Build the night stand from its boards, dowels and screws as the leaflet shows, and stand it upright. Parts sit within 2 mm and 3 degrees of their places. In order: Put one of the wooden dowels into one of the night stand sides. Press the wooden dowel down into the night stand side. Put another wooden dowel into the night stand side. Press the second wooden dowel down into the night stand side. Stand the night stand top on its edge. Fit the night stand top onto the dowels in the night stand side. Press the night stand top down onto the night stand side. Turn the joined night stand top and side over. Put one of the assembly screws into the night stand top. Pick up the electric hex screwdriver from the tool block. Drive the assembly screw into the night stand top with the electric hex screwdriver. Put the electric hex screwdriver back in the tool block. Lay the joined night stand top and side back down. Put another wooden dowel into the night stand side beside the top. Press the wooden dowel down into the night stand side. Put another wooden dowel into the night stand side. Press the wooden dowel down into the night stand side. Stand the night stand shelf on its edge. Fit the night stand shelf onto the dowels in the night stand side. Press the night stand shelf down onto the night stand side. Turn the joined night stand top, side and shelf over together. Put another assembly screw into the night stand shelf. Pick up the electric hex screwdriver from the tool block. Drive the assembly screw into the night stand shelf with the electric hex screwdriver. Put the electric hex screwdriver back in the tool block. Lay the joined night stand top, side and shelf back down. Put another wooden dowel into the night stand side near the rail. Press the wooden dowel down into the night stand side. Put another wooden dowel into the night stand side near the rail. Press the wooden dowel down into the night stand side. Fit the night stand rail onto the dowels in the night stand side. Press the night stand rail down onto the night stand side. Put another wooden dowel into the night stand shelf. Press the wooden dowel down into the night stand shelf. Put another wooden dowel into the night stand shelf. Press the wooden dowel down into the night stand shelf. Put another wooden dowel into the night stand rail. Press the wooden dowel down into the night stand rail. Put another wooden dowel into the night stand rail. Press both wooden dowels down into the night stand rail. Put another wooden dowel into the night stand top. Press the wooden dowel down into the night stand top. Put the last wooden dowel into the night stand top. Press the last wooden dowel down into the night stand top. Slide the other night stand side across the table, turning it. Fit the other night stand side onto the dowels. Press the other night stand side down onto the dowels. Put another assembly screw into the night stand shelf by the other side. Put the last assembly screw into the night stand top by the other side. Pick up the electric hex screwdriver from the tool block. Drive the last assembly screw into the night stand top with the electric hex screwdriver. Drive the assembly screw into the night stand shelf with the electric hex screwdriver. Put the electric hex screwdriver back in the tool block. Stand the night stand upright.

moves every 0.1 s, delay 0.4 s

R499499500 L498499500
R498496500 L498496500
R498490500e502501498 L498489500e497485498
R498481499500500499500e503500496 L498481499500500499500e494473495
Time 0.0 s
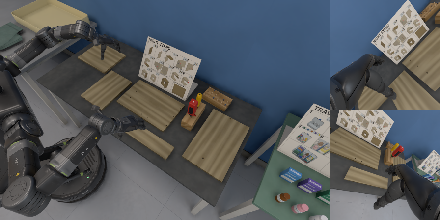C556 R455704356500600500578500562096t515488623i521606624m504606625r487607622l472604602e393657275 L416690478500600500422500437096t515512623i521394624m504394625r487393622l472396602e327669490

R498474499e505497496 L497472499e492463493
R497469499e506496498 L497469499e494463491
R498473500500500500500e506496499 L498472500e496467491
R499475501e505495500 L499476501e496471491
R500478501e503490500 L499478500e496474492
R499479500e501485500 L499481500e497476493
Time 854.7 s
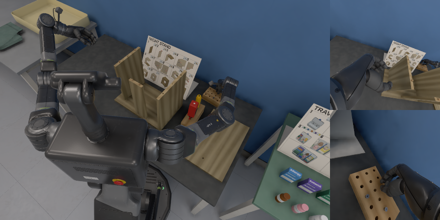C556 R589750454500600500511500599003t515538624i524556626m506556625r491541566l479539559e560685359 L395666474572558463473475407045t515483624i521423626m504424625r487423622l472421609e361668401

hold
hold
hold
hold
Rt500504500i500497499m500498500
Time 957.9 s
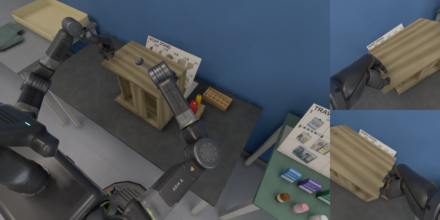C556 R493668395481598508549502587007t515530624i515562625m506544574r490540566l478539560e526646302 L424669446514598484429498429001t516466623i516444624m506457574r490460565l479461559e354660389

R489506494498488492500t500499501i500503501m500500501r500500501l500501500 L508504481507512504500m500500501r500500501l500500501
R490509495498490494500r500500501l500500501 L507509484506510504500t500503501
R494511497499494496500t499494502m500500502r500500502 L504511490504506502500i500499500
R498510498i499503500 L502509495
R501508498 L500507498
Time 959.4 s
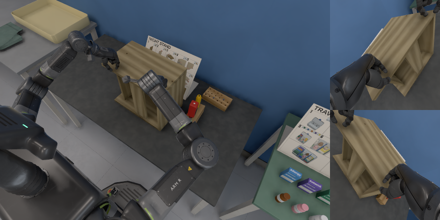C556 R486677392500600504521496598005t515533624i515561625m506544575r490540566l478539560e524648303 L429677434503600502412504453005t515468625i515439625m506456574r490460566l479461560e349664385

Ri500498501
hold
Li500500501
hold
R501516499 L501516498
R501498500i500499501 L501498499
R501485501i500498501 L502485500
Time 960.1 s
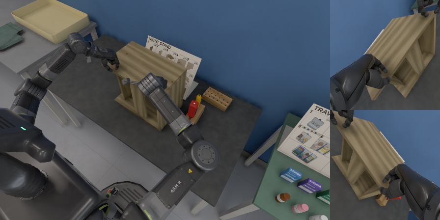C556 R485677391501600506521494598005t515532624i515562625m506543574r490540566l478539560e525649302 L429677433505600504412506452006t515468625i515439625m506456574r490460566l479461560e348665385

R501476501 L502475501
R500473499i500500499 L501473499
R500480497 L500480497
R499488496 L499488497
R500495498 Li500500499
hold
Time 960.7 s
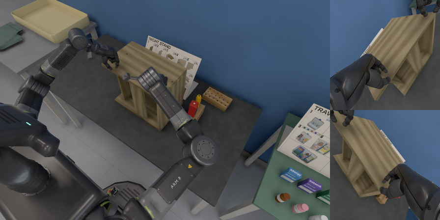C556 R486673392500600501521499598004t515532624i515561627m506543574r490540566l478539560e524645304 L430673434501600500412501453006t515468625i515438626m506456574r490460566l479461560e351663387

hold
hold
R500499498
hold
hold
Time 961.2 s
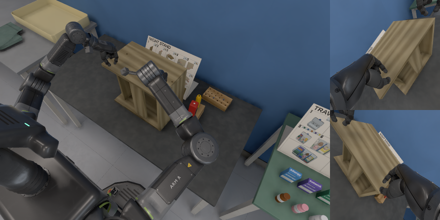C556 R486668392500600500521500598005t515532624i515561625m506544575r490540566l478539560e523643305 L429668434500600500412500453005t515468625i516439625m506456574r490460566l479461560e353661388

hold
hold
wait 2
B501500503
B506499511
B514497524
